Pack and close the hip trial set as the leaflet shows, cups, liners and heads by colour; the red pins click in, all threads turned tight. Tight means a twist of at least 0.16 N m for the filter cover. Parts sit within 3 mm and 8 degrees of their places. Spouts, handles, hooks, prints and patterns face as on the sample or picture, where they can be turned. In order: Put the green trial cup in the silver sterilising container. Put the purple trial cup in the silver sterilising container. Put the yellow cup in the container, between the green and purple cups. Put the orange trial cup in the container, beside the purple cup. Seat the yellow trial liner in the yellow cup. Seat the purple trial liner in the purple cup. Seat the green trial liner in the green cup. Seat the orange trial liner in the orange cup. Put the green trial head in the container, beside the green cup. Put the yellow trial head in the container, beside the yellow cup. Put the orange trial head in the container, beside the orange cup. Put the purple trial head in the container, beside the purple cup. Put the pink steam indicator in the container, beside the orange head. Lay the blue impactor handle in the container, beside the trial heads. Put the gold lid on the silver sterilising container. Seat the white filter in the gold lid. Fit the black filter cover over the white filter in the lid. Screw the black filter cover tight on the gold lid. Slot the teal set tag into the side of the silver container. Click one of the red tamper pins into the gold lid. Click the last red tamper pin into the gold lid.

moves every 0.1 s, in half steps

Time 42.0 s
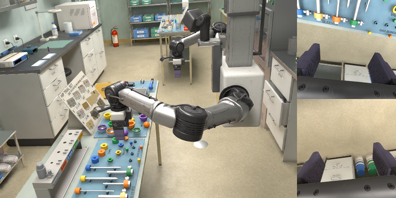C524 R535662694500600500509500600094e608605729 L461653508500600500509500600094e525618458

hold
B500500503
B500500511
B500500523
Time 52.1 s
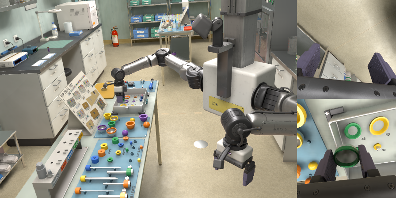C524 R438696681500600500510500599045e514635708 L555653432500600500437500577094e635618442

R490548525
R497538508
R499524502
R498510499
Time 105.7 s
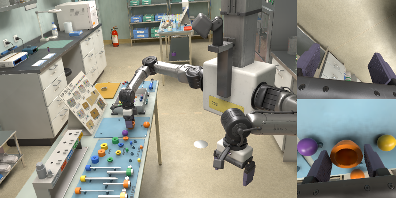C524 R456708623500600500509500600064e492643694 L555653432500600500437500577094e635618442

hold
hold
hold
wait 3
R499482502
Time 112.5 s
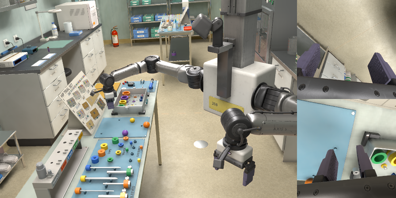C524 R423694655498600505472494596038e494642695 L555653432500600500437500577094e635618442

R468500390502482501500
R466500391502480501500
R465500393502478501500e439510429
R462500393503476502500e441504423
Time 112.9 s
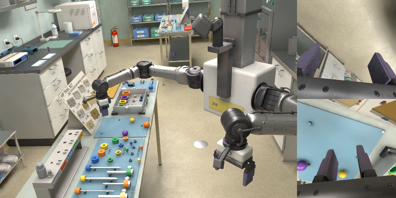C524 R416695633497600507459493591038e481645681 L555653432500600500437500577094e635618442

R457500394503476502500
R453500396503474502500
R449500400503470502500
R443500408505466504500
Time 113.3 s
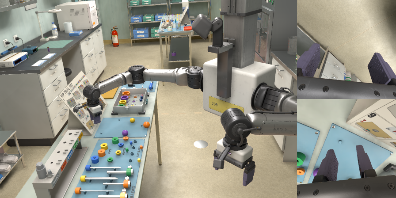C524 R406695611494599508442490581038e470646663 L555653432500600500437500577094e635618442

R437500425505462504500
R435500443503460505500
R432500469503460505500
R432502492503462505500
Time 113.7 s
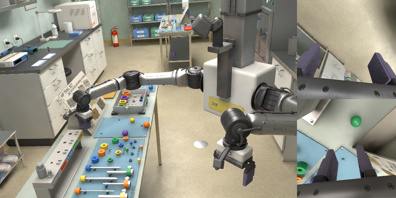C524 R393695599489599509423486562038e464647644 L555653432500600500437500577094e635618442

R437512506503464505500
R446524510502468504500
R461540510502478504500
R479548507500488503500
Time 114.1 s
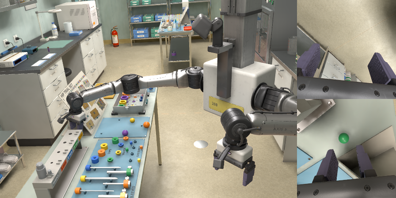C524 R382699600485599508411484543038e462649633 L555653432500600500437500577094e635618442

R491542505500496503500
R496528505
R499512502
hold
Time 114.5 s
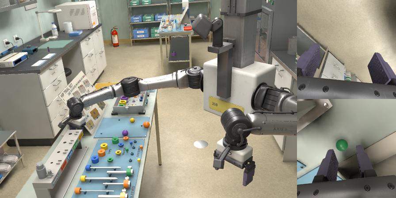C524 R381705600484598507411483542038e462652632 L555653432500600500437500577094e635618442

hold
hold
R501516498
R502532497
R502544497
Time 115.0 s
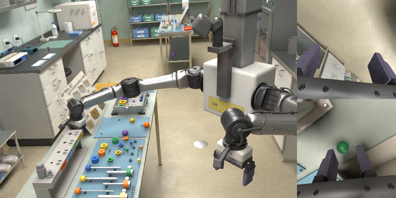C524 R381708600484598507411482542038e462654631 L555653432500600500437500577094e635618442

R501542498
R500534500e502508491
R502522501
R500510500
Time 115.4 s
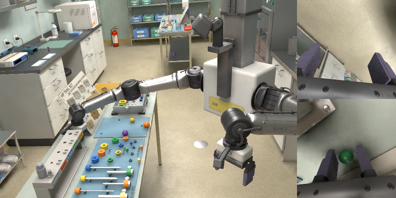C524 R382715600484598507411482542038e462656630 L555653432500600500437500577094e635618442

hold
hold
R500500500500500500478
hold
hold
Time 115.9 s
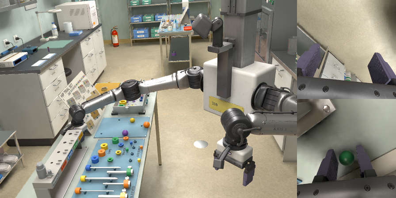C524 R382716600484598507411482542038e462656630 L555653432500600500437500577094e635618442

hold
hold
hold
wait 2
R500480500
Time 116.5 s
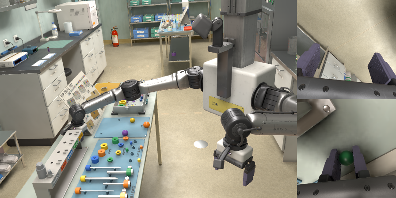C524 R382716600484598507411482542026e462656630 L555653432500600500437500577094e635618442

R502456501
R504424501
R510408503
R535408507500498500500
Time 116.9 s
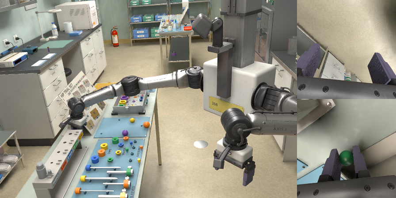C524 R382705600484598507411482542026e462650635 L555653432500600500437500577094e635618442

R560424515500496500500
R583456533
R594486552500496497500e537486621
R593502569500496497500
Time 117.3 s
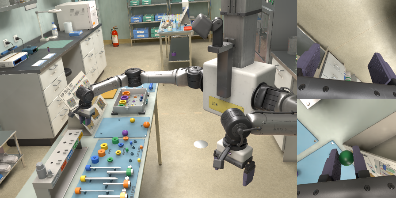C524 R398692606483598507410481540026e467646657 L555653432500600500437500577094e635618442

R587504577500496497500
R581502585500496497500
R574502590
R571502594
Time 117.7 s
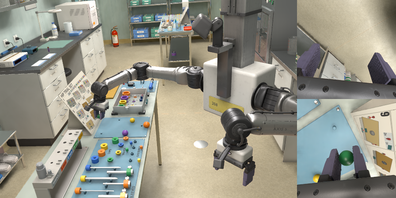C524 R414692622483598507409482537026e479644678 L555653432500600500437500577094e635618442

R569502596500498500500
R566502596
R564502597498498499500
R561502600500498497500
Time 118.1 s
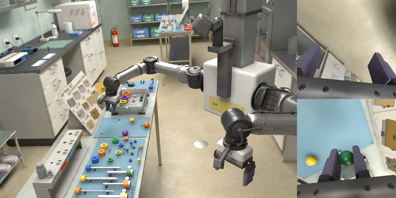C524 R428692642483598506409482536026e495642696 L555653432500600500437500577094e635618442

R560500601e587488564
R558500600501498498500e591494559
R558502597500498500500
R557506599500498500500
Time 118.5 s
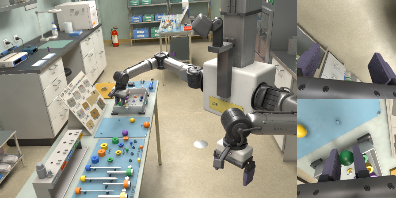C524 R440692662483598506408482535026e514639708 L555653432500600500437500577094e635618442

R557514599
R550526588e583492530
R541540571500498500500e565500521
R525550543
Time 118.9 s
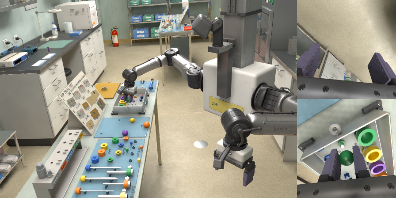C524 R451697680484598506408483534026e531638714 L555653432500600500437500577094e635618442

R511552519
R500542503
R498526499
R500512500
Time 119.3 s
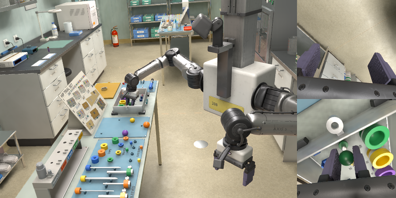C524 R452706683484598506407483534026e531638714 L555653432500600500437500577094e635618442

hold
hold
hold
R498508499
R498518499
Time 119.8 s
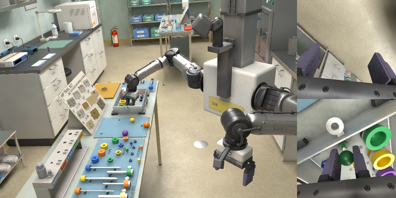C524 R452707683484598506407483534026e531638714 L555653432500600500437500577094e635618442

R500522500
R500522500
R500518500
R500516500
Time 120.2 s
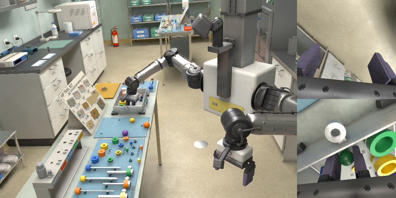C524 R452711683484598506407483534026e529638714 L555653432500600500437500577094e635618442

hold
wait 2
R500500500500500500510
R500500500500500500508
hold
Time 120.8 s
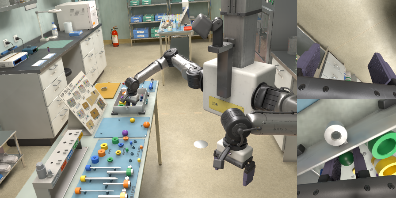C524 R452712683484598506407483534026e529638714 L555653432500600500437500577094e635618442

hold
hold
hold
R500488500e506506502
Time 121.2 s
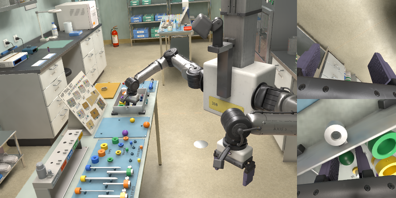C524 R452712683484598506407483534034e529638714 L555653432500600500437500577094e635618442

R500470500
R500442500500500500512
R500414500
R502414484500508497500e510494503
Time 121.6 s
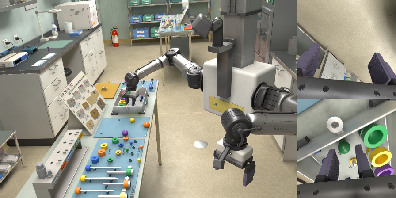C524 R452701682484598506407483534034e532637715 L555653432500600500437500577094e635618442

R507442452498522493500
R511472422496532492500
R511490409495538491500
R511500409495540491500
